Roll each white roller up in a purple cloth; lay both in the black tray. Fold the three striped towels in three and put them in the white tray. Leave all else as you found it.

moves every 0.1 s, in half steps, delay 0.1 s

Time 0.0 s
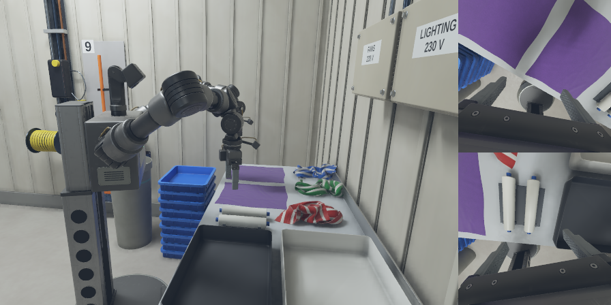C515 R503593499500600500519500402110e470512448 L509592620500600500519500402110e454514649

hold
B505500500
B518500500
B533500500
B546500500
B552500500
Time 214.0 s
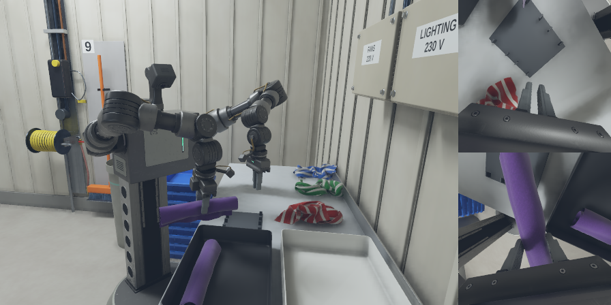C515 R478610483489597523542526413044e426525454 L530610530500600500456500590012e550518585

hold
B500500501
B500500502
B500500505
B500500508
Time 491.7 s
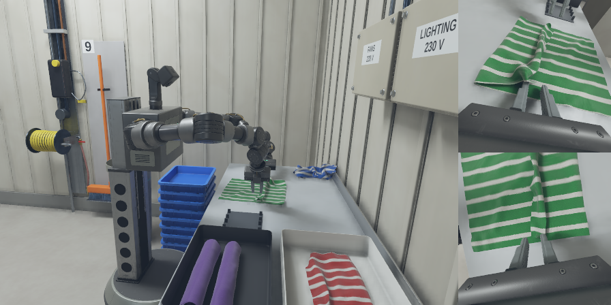C515 R534627563505595531599500485024e485542504 L550636625488562422401500515024e510571718

R521492521470500505500
R519494521472500505500
R517494519474500503500
R516494515478500503500
R514496512482500503500
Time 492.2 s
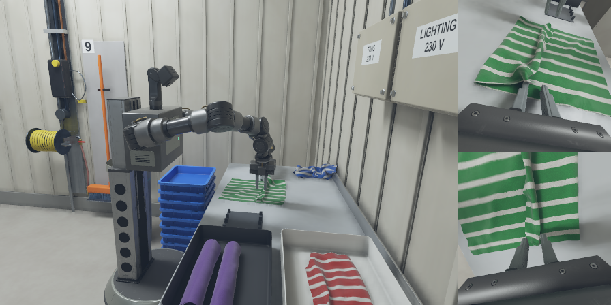C515 R539625568501600507599500485024e493536525 L550636625488562422401500515024e510571718

R510498510486500502500e512490554
R506500506490500500500e507490536
R504498502
hold
hold
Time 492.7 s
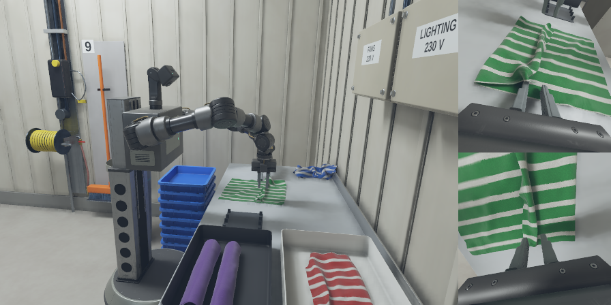C515 R541624569500600500599500485024e494534533 L550636625488562422401500515024e510571718

hold
hold
R500500502500500500516 L500500502500500500494
hold
L500500500
L498500500500500500494
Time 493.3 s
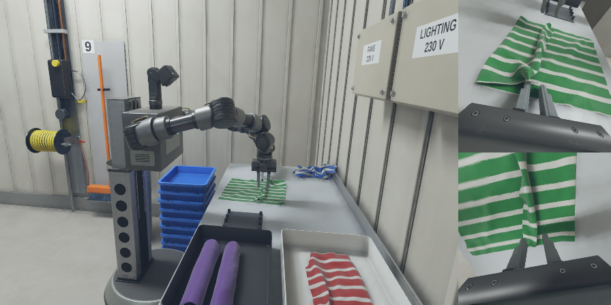C515 R541625569500600500599500485040e494534534 L551636625488562422401500515018e510571718

hold
L500498500500500500496
hold
L500500500500500500497
hold
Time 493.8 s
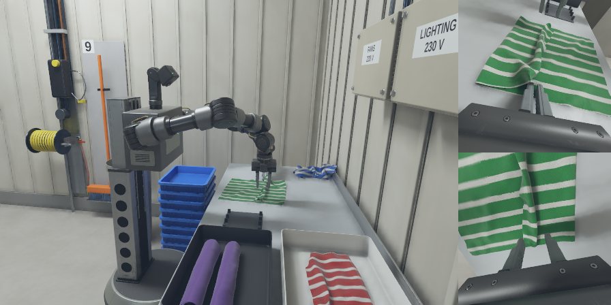C515 R541625569500600500599500485040e494534534 L550636625488562422401500515000e510571718

hold
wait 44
R502502504500500500495
R504506508500502500500
R507512516
R509516520500504500500
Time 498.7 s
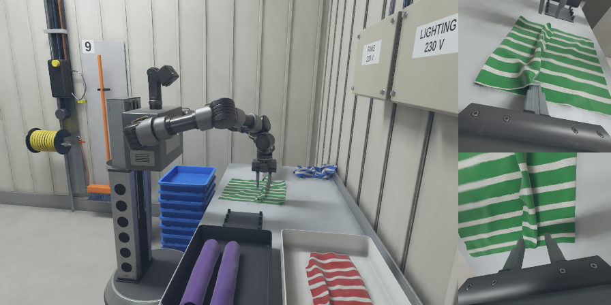C515 R542626571500600500599500484035e495535535 L550636625488562422401500515000e510571718

R511520522500506500500
R511522522500506500500
R507520518500504500500
R506520514
R504520506
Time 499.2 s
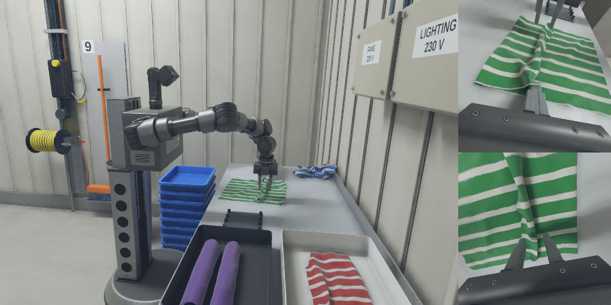C515 R544631576500600500598500480035e497540541 L550636625488562422401500515000e510571718

R502522502
R498522500
R498524500
R500522500
R500520500
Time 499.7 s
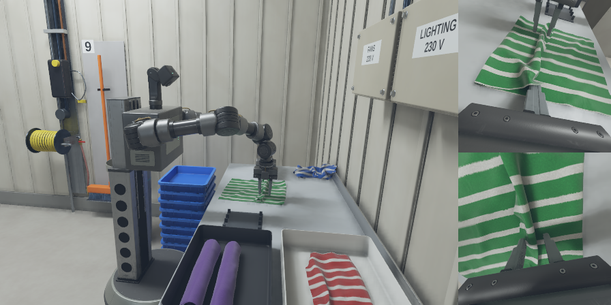C515 R544637577500600500598500480035e498544542 L550636625488562422401500515000e510571718

R500514500
R500510498
hold
R500502500500500500497
R500502500500500500490
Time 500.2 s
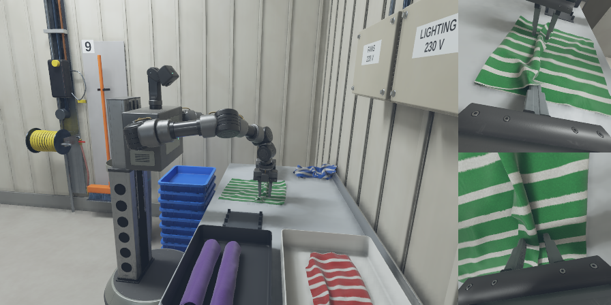C515 R544639577500600500598500480035e498546542 L550636625488562422401500515000e510571718

R500502500500500500490
hold
R500502500500500500509
hold
hold
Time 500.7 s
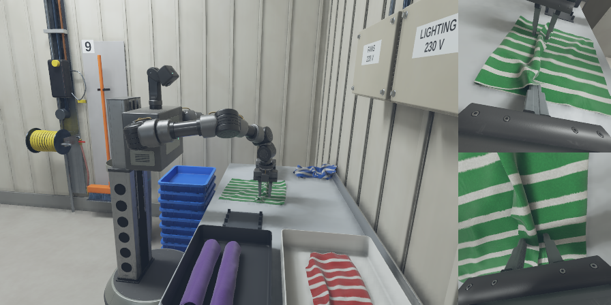C515 R544639577500600500598500480035e498546542 L550636625488562422401500515000e510571718

R492502500500500500528 L496498498
R486502502 L492498496
R482502503 L488500494
R484502503 L484500493
R490502502 L484500495
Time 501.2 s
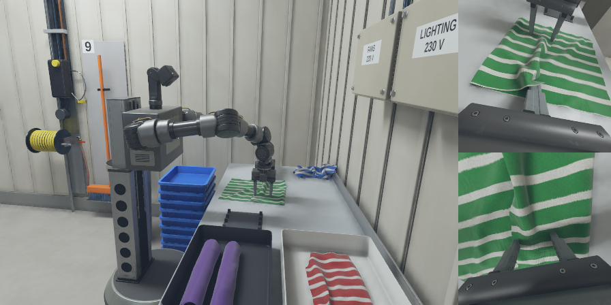C515 R542639577500600500598500480062e498545540 L548636624488562422401500515000e509571719

L486498496
L486500496
L488500496
hold
hold
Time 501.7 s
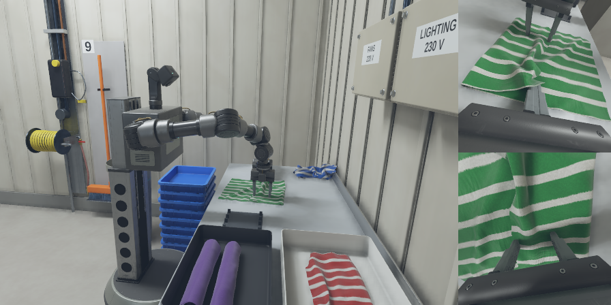C515 R541639577500600500598500480062e498545540 L545636623488562422401500515000e509572720

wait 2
L500498502
L498498506
L498500514
L497500520
L497500526
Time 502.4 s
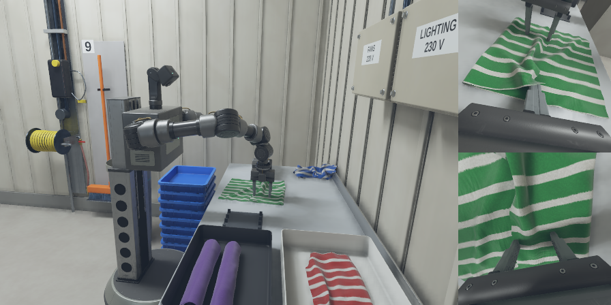C515 R541639577500600500598500480062e498545540 L545636626488562422401500515000e508571722

L497500528
L497500528
L497500528
L499500526
L501500524
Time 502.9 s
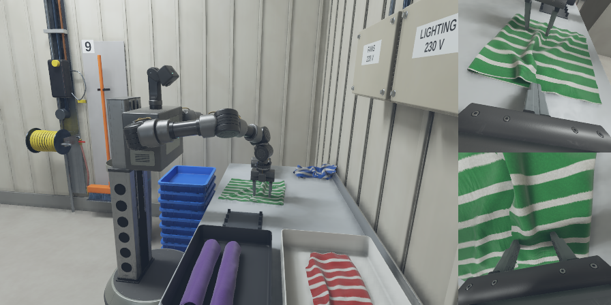C515 R541639577500600500598500480062e498545540 L544636633488562422401500515000e505571727

R498502500 L503496522504500498500e496484510
L505490522508500498500e498474506
L505484518512500498500e502468500
L503482516516500499500
L504480514520500497500
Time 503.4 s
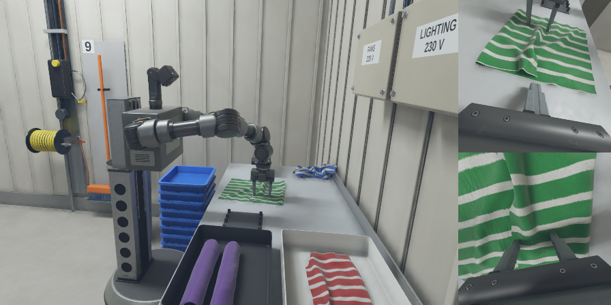C515 R541639577500600500598500480062e498545540 L545633638489568427401500515000e505565728

L504480510522500497500
L504482502522500497500
L504484498524500497500
L502484492526500495500
L504484490530500495500
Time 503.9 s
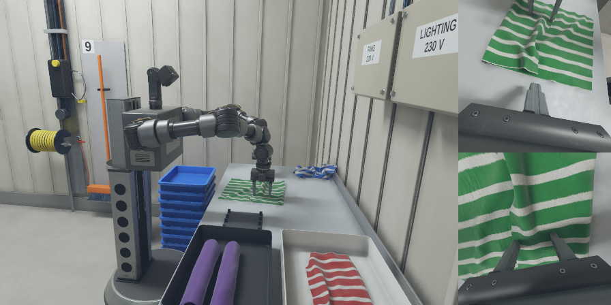C515 R541639577500600500598500480062e498545540 L546628639492581442401500514000e508555722

L504484488532500495500
L506484486532500495500
L504484486532500495500
L504486488530500495500
L504488488526500495500
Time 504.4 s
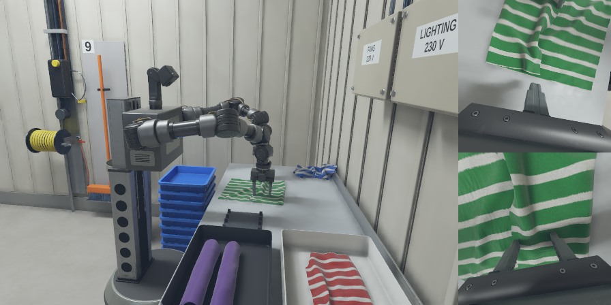C515 R541639577500600500598500480062e498545540 L547624636495594467401500515000e512543706

L504490490522500497500
L502494492516500499500
L502496494512500498500
Le501486480
hold
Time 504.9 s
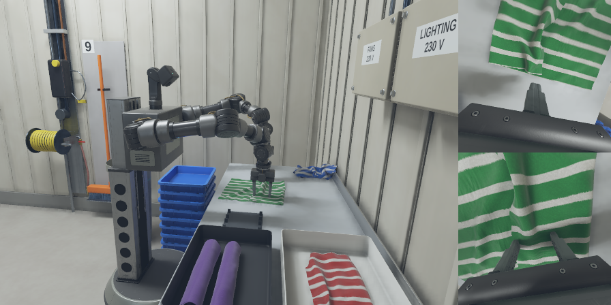C515 R541639577500600500598500480062e498545540 L548623634497598479401500514000e514538696

hold
hold
R500498500 L500500500500500500535
R498492500
R498484502
R500476502 L500498500
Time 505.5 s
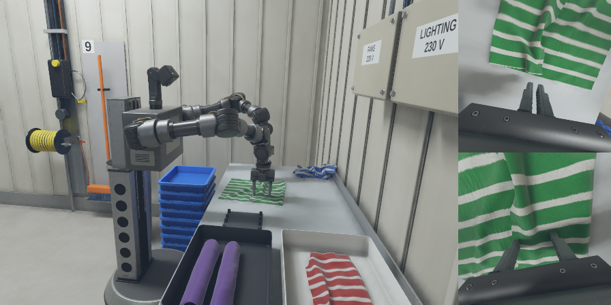C515 R541638577500600500598500480063e498544539 L548623634497598479401500514023e514538696

R500472502
R500472500
R500474502
R500480502
R500484506
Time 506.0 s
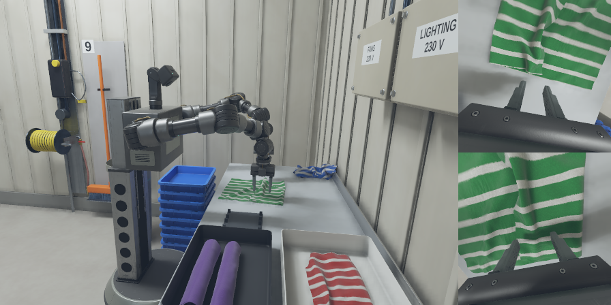C515 R541631578500600500598500480063e497540539 L548623634497598479401500514035e514538696

R502488510e498486514
R503488518
R505490522
R507490528
R507492530
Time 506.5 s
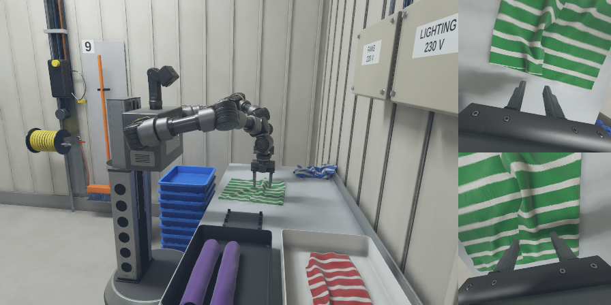C515 R542628582500600500598500480063e497538545 L548623634497598479401500514035e514538696

R507492532
R507494532
R505494528
R503496524
R503496518
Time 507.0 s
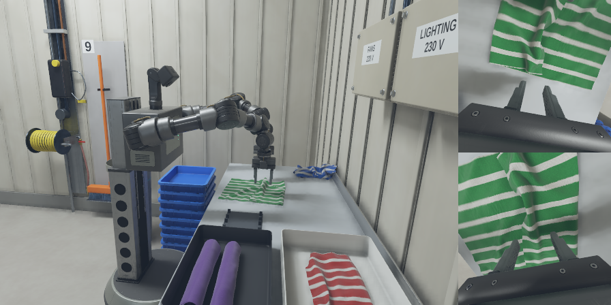C515 R543626589500600500598500480063e497538552 L548623634497598479401500514035e514538696

R504498514
hold
hold
hold
R500504500500500500473
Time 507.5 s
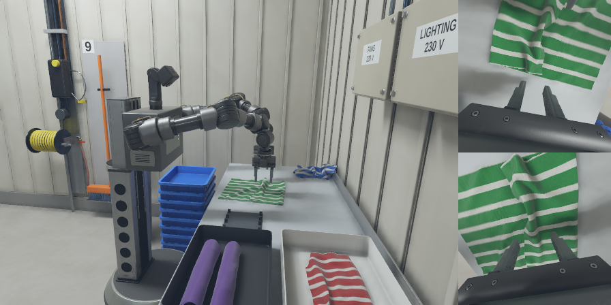C515 R544626592500600500598500480063e497539554 L548623634497598479401500514035e514538696

R500508502
R500512502
R500516502
R502520502
R502520502
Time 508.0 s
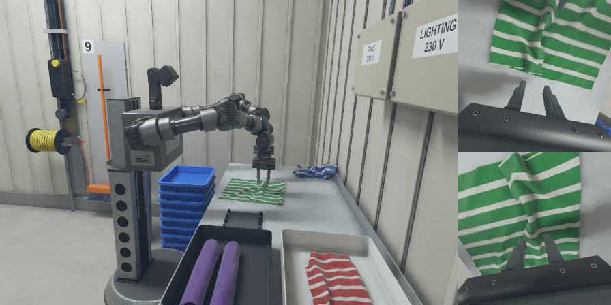C515 R544630592500600500598500480036e498541555 L548623634497598479401500514035e514538696

R500520500
R500522500
R500524500
R500524500
R500522500
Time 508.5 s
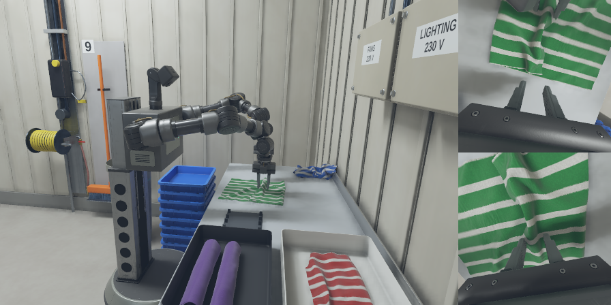C515 R544635592500600500598500480036e499545556 L548623634497598479401500514035e514538696

R500520500
R500516500
R498510500
hold
R498502500
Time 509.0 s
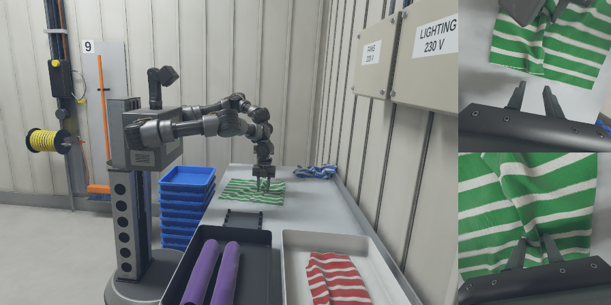C515 R544639592500600500598500480036e499547556 L548623634497598479401500514035e514538696

hold
R500502500
hold
R498502500500500500518
R494502500
R490502502
R488502502
R490502502
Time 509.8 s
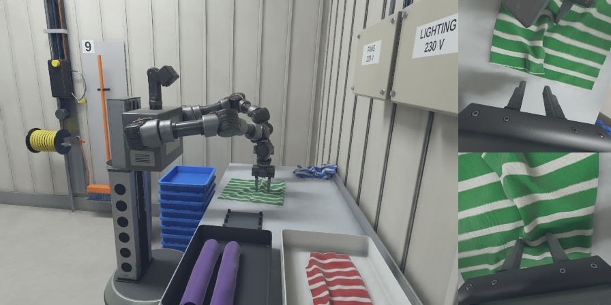C515 R543639593500600500598500480053e499547554 L548623634497598479401500514035e514538696

hold
hold
hold
R498494500500500500490 L500500498500500500515
R496484498500500500490 L502500496
R496470496500500500490 L502500494502500500500
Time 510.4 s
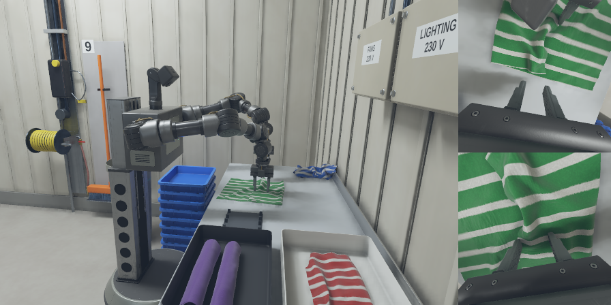C515 R542638593500600500598500480053e499546553 L548623634497598479401500514035e514538696

R494460496500500500492 L502502492
R494460496 L504502488502500500500
R492466494e494472490 L506502488502500498500
R488476492e494474486 L506502486504500498500
R480482489 L505502484
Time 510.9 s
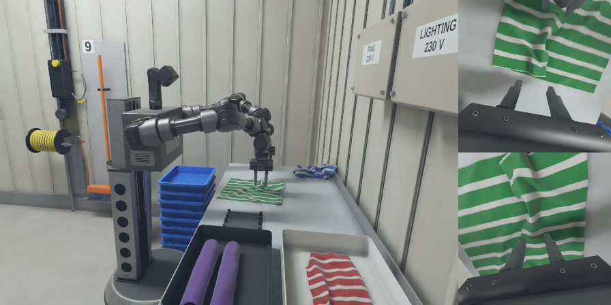C515 R540629591500600500598500480038e497539550 L549623632498598481401500514050e514538691

R473486483 L503504482504500500500
R463488479 L503504480506500498500
R455488476 L503508476508502498500
R447488472 L503508472510502498500
R443488470 L501510468510502498500
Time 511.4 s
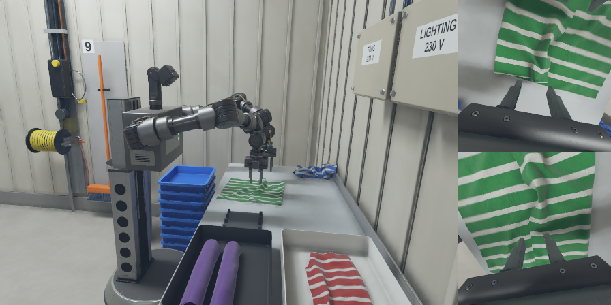C515 R532626587500600500598500480038e496535539 L551625626498599486401500515050e515538681

R439490470 L501512466510500498500
R437490470500498500500 L501514466512500498500
R435490470e482482451 L503514468512500498500
R435492470 L503514472510502496500
R439492470 L501514476508502496500
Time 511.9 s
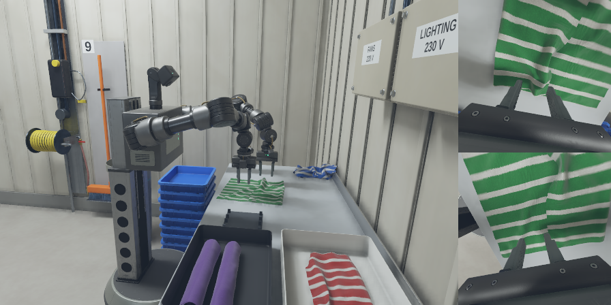C515 R516623579501600500598499481038e491531525 L551628618499600496401500516050e515540666

R443494472 L501514482
R449494474 L500516488504500500500
R457496478500498502500 L500518496
R463496483 L500520498
R472498489 L500522500
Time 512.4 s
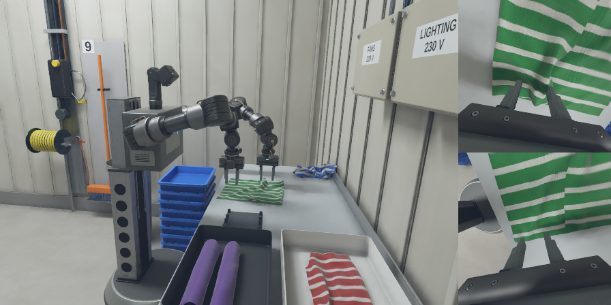C515 R503622572501600500598499482038e488530516 L551632615500600500401500517050e514543660

R482498493 L500524500
L500524502
R498500498 L500522500
L500516500
L500512500
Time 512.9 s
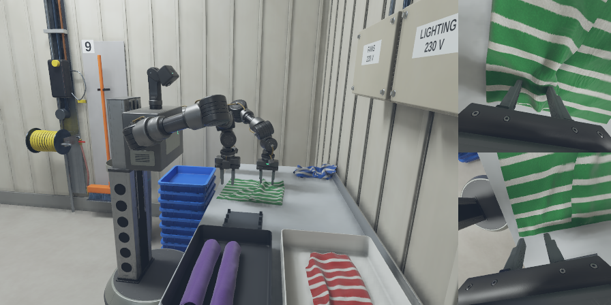C515 R500622570500600500598500482038e487530515 L551638615500600500401500517050e515547660

hold
hold
hold
L496504502500500500520
L490504502
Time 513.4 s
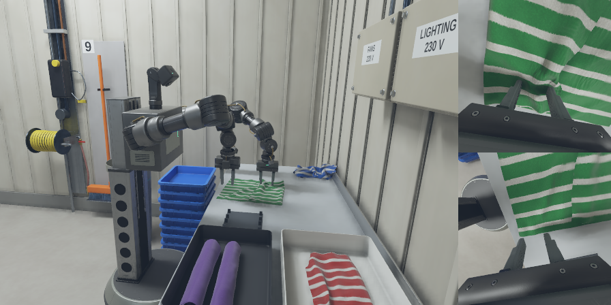C515 R499622570500600500598500482038e487530515 L551639615500600500401500517050e515547660

L486504502
L488504502
L492504502
hold
hold
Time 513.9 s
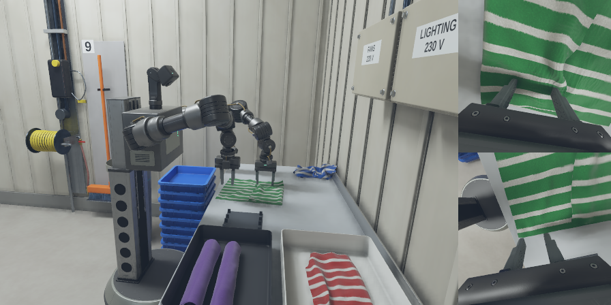C515 R499622570500600500598500482038e487530515 L549639615500600500401500517069e515547662

hold
L498494502
L496484502
L496470502
L496462502
L496460502e494466506
L494466504
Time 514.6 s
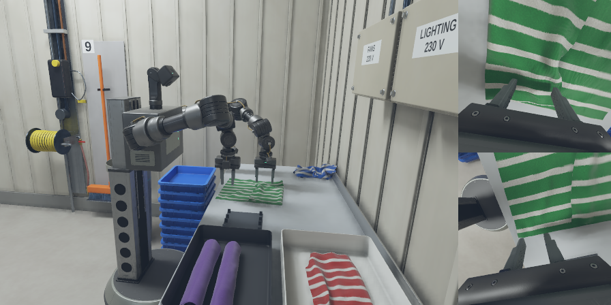C515 R499622570500600500598500482038e487530515 L548633615500600500401500517070e514542663

L490474506
L484484509
L478486511
L469486515
L461488519500502500500
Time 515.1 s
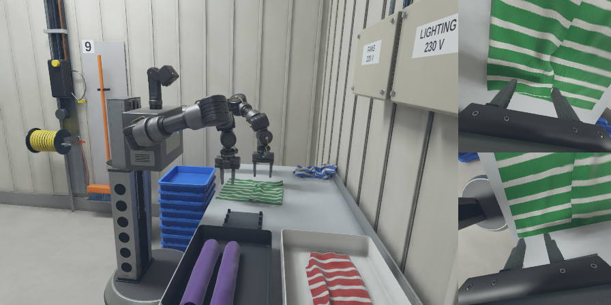C515 R500622570500600500598500482038e487530515 L544627617500600500401500517070e514537668

L455488522
L451488526
L447490526
L445492526500502502500
L445492526e495484536
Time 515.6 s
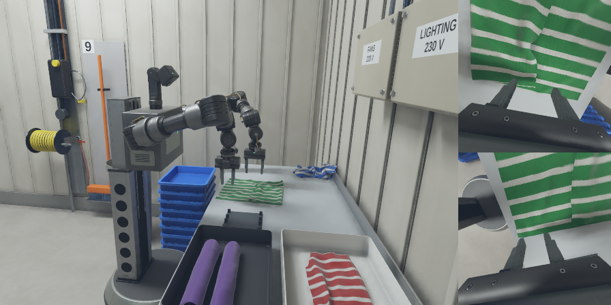C515 R500622570500600500598500482038e487530515 L532624623501600500402501518070e514534679

L445492526500502500500
L447492526500502500500
L451492524
L455494522
L461496519
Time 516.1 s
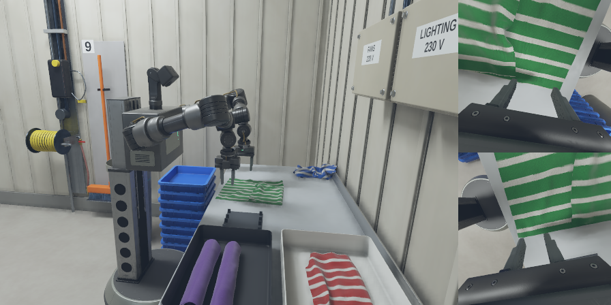C515 R499622570500600500598500482038e487530515 L519622630501600500402501519070e513531687

L467498515500502502500
L478498509
L486498508
hold
hold
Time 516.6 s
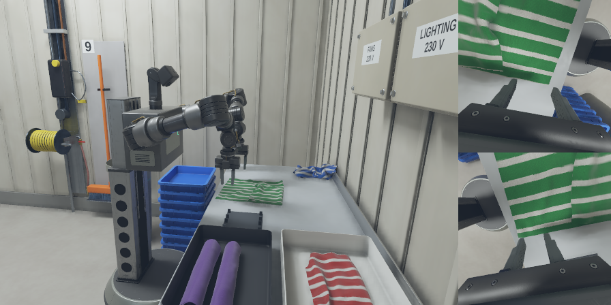C515 R500622570500600500598500482038e487530515 L513622633500600499402500520070e512531690

L498500500
hold
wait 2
R496504500 L498504500500500500468
R492508500 L496508502
R486514500 L492514504
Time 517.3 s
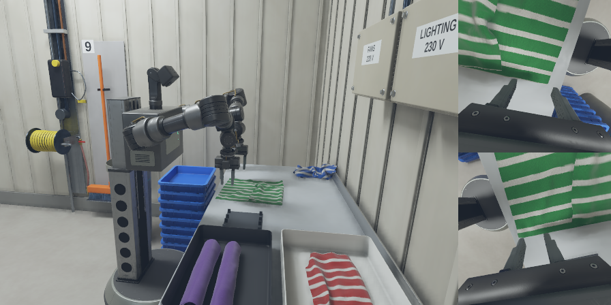C515 R499622570500600500598500482038e487531515 L512623633500600500402500520056e513531690

R484520499500502500500 L488520506
R480526499 L486526506500498500500
R478530499500502500500 L486530506
R478530499e508518506 L486530506
R482528499e506512506 L486530506500498500500
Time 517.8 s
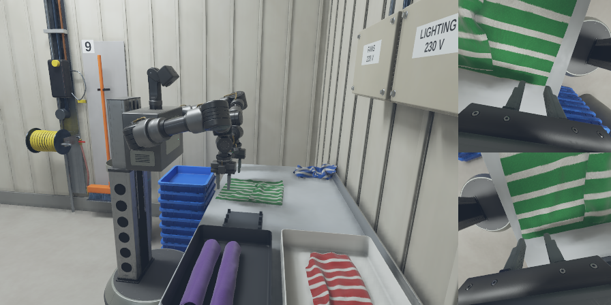C515 R494629570500600500598500480038e489535515 L509629634500600500402500519038e514536690

R484526499e506516504 L490526504
R488526500500502500500 L492524504
R494522500 L496522502
R498520500 L498520500
R500518502 L500518500
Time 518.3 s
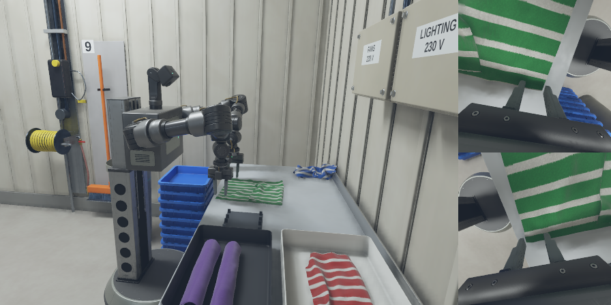C515 R491635570500600500598500480038e490539516 L507635635500600500402500518038e515541690

R500516500 L500518500
R500516500 L500516500
R500514500 L500514500
R500512500 L500510500
R500506500 L500508500
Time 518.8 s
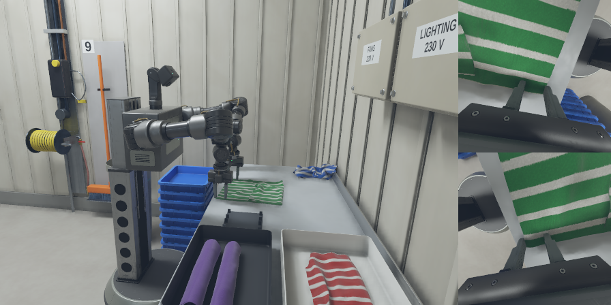C515 R492639570500600500598500480037e491543516 L507639635500600500402500518038e516544689

hold
hold
R500504500500500502497 L500506500500500500497
hold
R500504500500500500500
R500504500500500500497 L500506500500500500497
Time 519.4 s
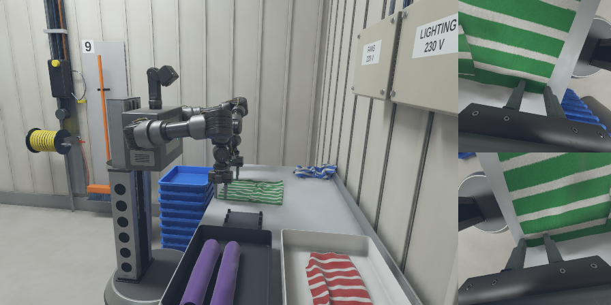C515 R491639570500600500598500480035e491543516 L507639635500600500402501518035e516544689

hold
R500504500500500500497 L500506500502500502497
hold
R500504498500500500497 L500506500500500500497
hold
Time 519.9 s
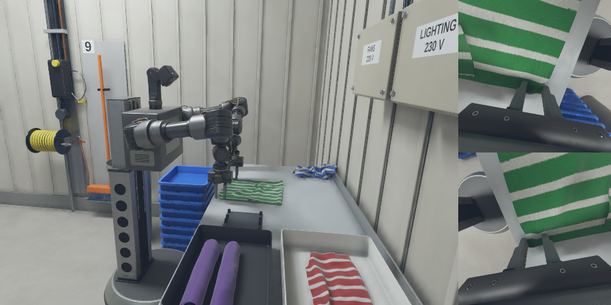C515 R491639570501600500598499480027e491543516 L507639635500600500402500518028e516544689

R502504500500500502497 L500506502500500500497
hold
R500504500500500500497 L500506502500500502497
hold
R500504498500500500497 L500506502500500500497
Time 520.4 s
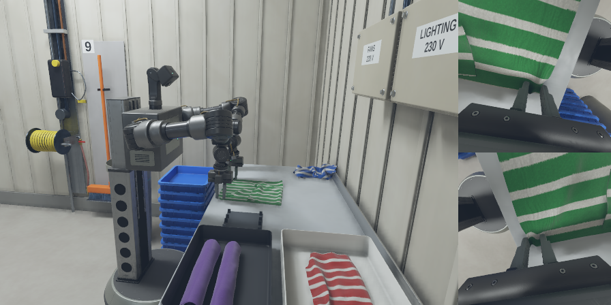C515 R492639570501600500598500480022e491543516 L507639635500600500402500518023e516544689

hold
R500504498500500502497 L500506500502500500497
Le500496494
R500504500500500500497 L500506502500500502497
hold
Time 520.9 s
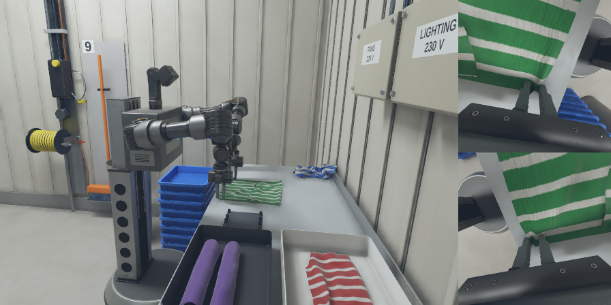C515 R492639570500600500598500480015e491543516 L507639635501600500402501519016e516543688

R500504500500500500497 L500506502500500500497
hold
R500504498500500502497 L500506502500500500497
hold
R500504498500500500497 L500506502500498502497
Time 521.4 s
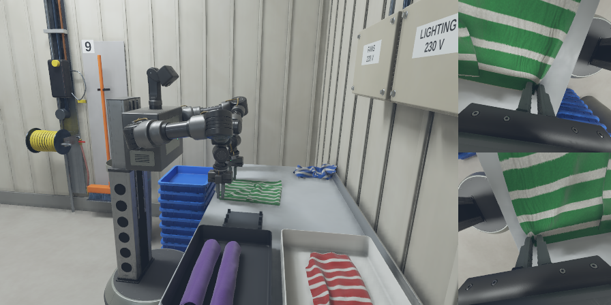C515 R492639570500600500598500480010e491543516 L507639635501600499402501519012e516543689

hold
R500504498500500500497 L500506500502500500497
hold
hold
L502506502
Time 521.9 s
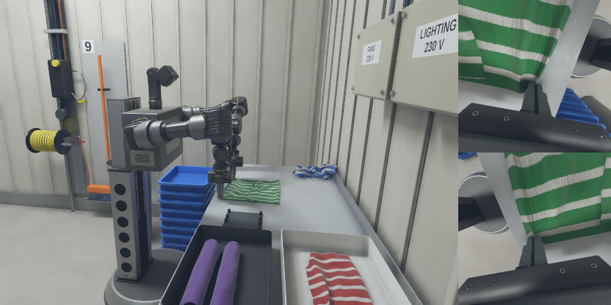C515 R491639570501600501598500480002e491543515 L507639635501600500402501519004e516543688

hold
R500504500498500502507
hold
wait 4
R500504498500500500490
hold
